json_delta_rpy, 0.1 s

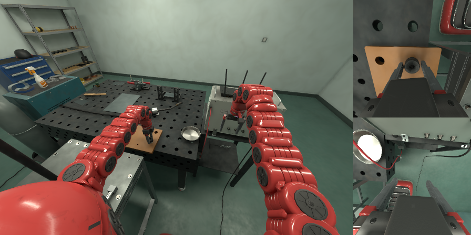R 718 -158 215, 0 0 -100, 0 -100 0, 80. L 650 351 49, 0 -1 -100, -99 -11 0, 48. Camera 167 23 741, 73 19 -65, 25 -97 0

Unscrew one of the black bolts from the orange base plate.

{"left": {"position": {"x": -0.3, "y": 0.0, "z": 0.3}, "rotation": {"roll": -0.2, "pitch": 0.2, "yaw": -0.4}, "grip": 0.38}}
